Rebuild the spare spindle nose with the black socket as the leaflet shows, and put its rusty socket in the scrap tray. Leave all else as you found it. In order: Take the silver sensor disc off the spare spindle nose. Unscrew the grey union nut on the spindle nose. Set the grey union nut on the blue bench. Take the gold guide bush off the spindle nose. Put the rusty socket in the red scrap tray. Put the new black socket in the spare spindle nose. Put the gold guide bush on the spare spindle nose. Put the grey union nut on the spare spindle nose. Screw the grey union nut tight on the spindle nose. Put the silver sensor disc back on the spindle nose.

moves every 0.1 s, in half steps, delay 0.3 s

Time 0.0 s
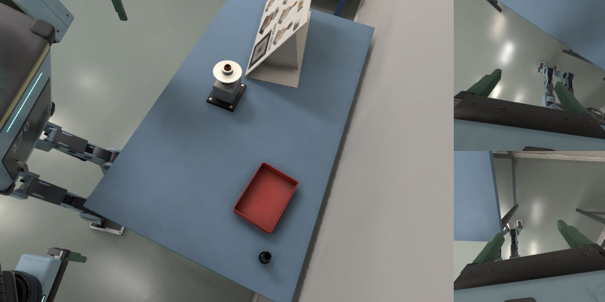C564 R433635243501600500483500401110e361585216 L433633436500600501484501401110e378592487

hold
B501501500
B502505501
B504510503
B507515505
B509520506
B511524507
B513528508
B514531509
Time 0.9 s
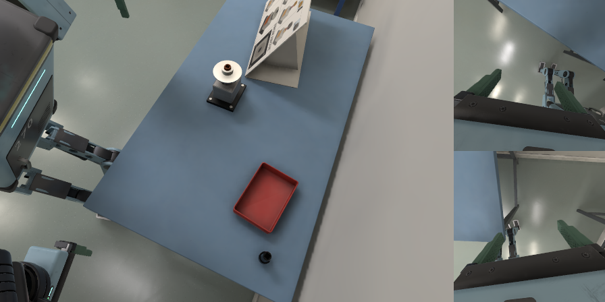C564 R436635247501600500484501401110e364585219 L435633439500600501485501401110e379592491

B515534510
B516535510
B516537510
B517538511
B517538511
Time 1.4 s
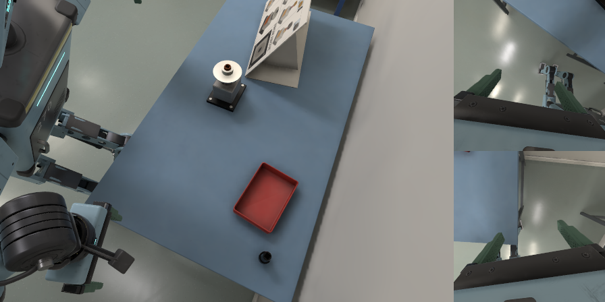C564 R449635264501600500487500401110e378585234 L441633457500600501488501401110e384592506

B516537511
B516535510
B515533510
B514531509
B512528508
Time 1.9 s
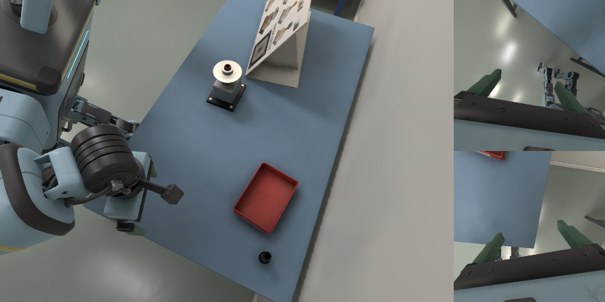C564 R464635287501600500491500400110e394585254 L449633479500600501492501400110e389592526

B511524507
B509519506
B507515505
B504510503
B502505501
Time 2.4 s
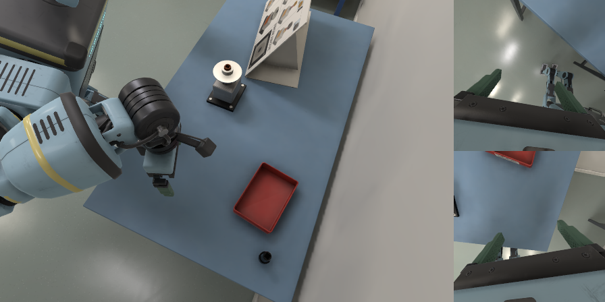C564 R476635306501600500494500400110e407585271 L454633497500600501495501400110e393592542

hold
hold
hold
hold
hold
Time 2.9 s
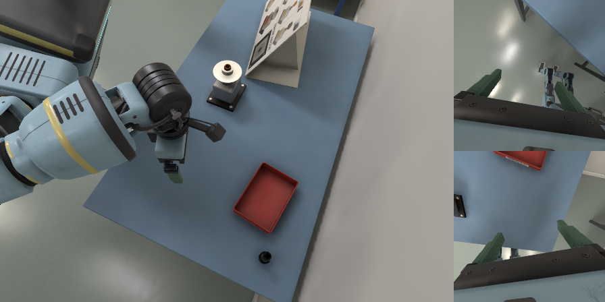C564 R479635312501600500495500400110e411585276 L456633503500600501496501400110e394592547

hold
R499500497
R498498493501502498500
R497496491501502496500
R496494486503504497500
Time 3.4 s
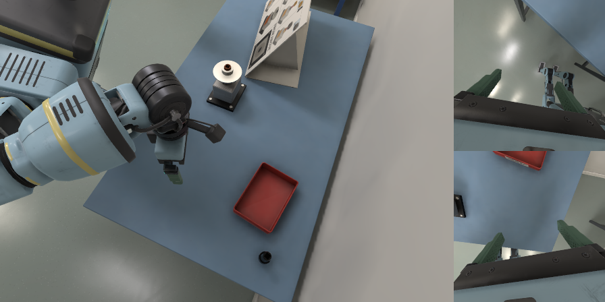C564 R479635311501600500495500400110e411585276 L456633502500600501496501400110e394592547

R495494484503504497500
R494492479504506495500e478512489
R493492477506506494500e473514487
R491492476507506492500
R490494473507506492500
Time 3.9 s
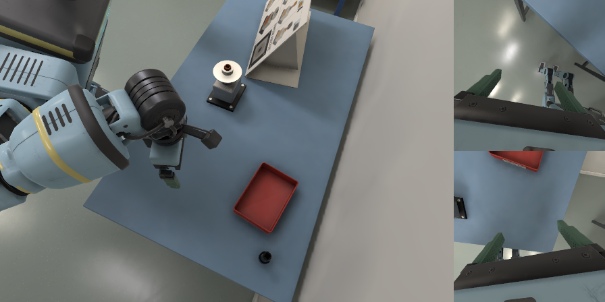C564 R478634308503600502493502400110e408588274 L456633502500600501496501400110e394592547

R490494473507508492500e470532482
R490494473509508491500e470534482
R491496476509506491500e473542480
R491500476510506489500e475548481
R492502478512504489500e477554482
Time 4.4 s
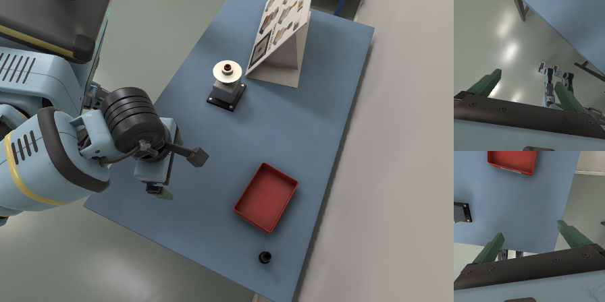C564 R476632302511599508487509401110e400594269 L456633502500600501496501400110e394593547

R495502484514504490500e482556484
R498506487514502490500e488560485
R503506492515500488500e494564487
R506506500515498488500e501566490
R511506506515498488500
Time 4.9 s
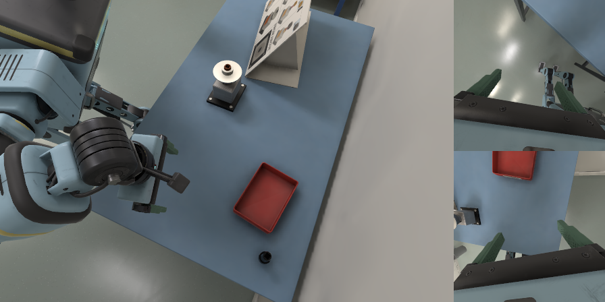C564 R473632296521596518484522404110e394608264 L456633502500600501496501400110e394592547

R515506513515496486500e518570496
R518502523515492486500e534572501
R523500533515488486500e542568506
R529496539513486485500e549560510
R533494547513484485500e560554516
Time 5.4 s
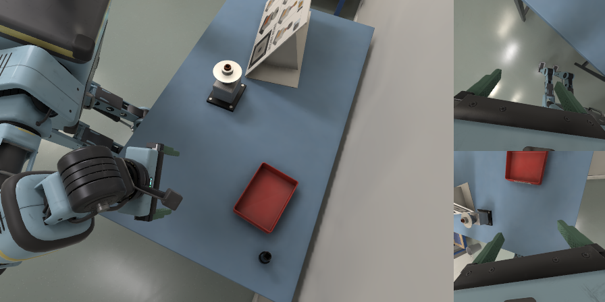C564 R476634296532589532489537408110e395626262 L456633502500600501496501400110e394592547

R537494559511480487500e571548522
R540490568510476489500e580540527
R542484577508472488500e586530533
R539478585504470487500
R537470592501470485500
